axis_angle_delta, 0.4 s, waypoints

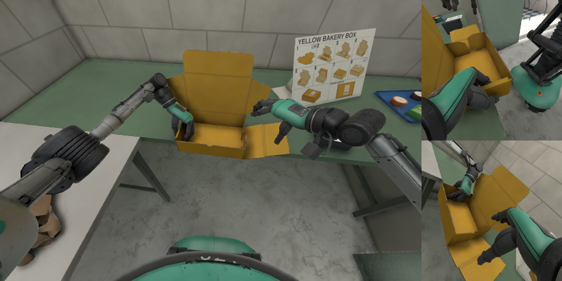R 464 -140 154, 34 22 -92, 67 63 40, 96, tips 15 -12 123, 20 101 126, 4 106 125, -12 107 122, -27 102 104. L 496 149 28, -42 9 -90, 8 99 6, 4, tips 17 -34 125, 21 -53 124, 4 -54 124, -12 -54 122, -27 -53 109. Base. Head 4 46. Camera 123 6 505, 61 5 -79, 7 -100 -1

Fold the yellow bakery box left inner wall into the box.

right position: 0.2 0.0 -0.1; rotation: -0.06 1.00 -0.01 0.1; thumb: 0.0 0.0 0.0; index: 0.0 0.4 -0.2; middle: 0.0 0.0 0.0; ring: 0.0 0.0 0.0; little: -0.1 0.3 -0.2
left position: -0.1 0.1 -0.2; rotation: 0.09 0.98 0.17 2.5; gripper: 0.0; thumb: 0.4 -4.6 -2.7; index: -0.1 2.0 -1.1; middle: 0.1 1.0 -0.6; ring: 0.1 0.5 -0.2; little: 0.0 0.2 -0.1
head: -0.1 0.0
